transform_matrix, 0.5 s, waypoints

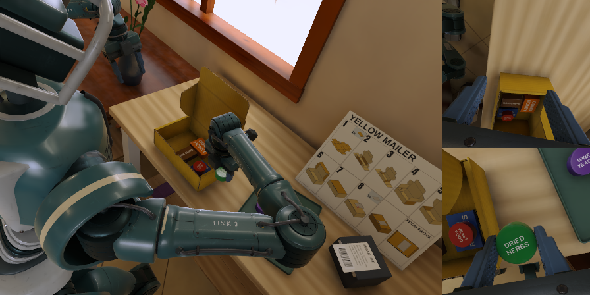R 426 -153 115, 21 -1 -98, 1 -100 1, 44. L 374 275 215, 16 -26 -95, 99 0 17, 70. Base. Camera -24 -463 773, 56 42 -71, 73 -66 18
right matrix: 0.979 0.006 0.206 0.426 0.009 -1.000 -0.013 -0.153 0.206 0.014 -0.979 0.115; gripper: 0.044
left matrix: 0.041 0.986 0.160 0.374 0.965 0.002 -0.263 0.275 -0.260 0.165 -0.951 0.215; gripper: 0.070
base: 0.000 0.000 0.000

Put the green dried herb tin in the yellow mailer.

right matrix: 0.978 0.006 0.208 0.425 0.009 -1.000 -0.014 -0.006 0.208 0.015 -0.978 0.108; gripper: 0.032
left matrix: 0.042 0.986 0.160 0.374 0.965 0.002 -0.263 0.275 -0.260 0.165 -0.951 0.214
